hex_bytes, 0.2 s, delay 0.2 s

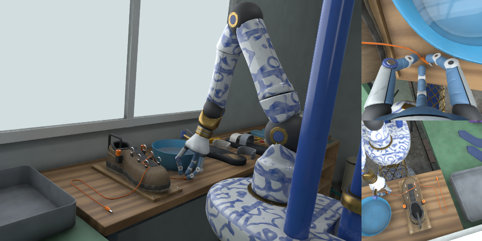R 56 406 1038, -30 95 -6, 93 31 18, 20, tips 0 -18 146, 15 9 146, -16 9 147. Base. Camera 431, 2 20 98, 100 -9 0

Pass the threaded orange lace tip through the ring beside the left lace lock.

80280B824800800800DAB800800800800800800800800800800800800
